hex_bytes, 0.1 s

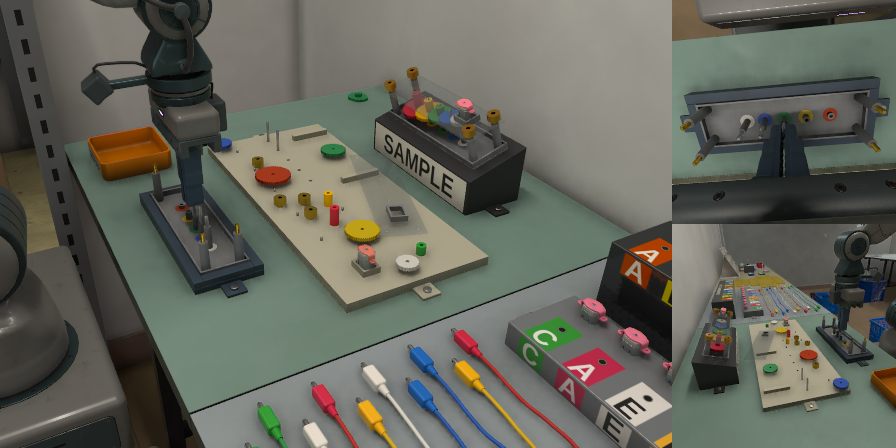R -166 394 699, 0 100 0, -48 0 88, 2. Camera 1275, 1 53 85, 100 -1 0

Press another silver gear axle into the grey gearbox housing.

7FF800836800800800FF5
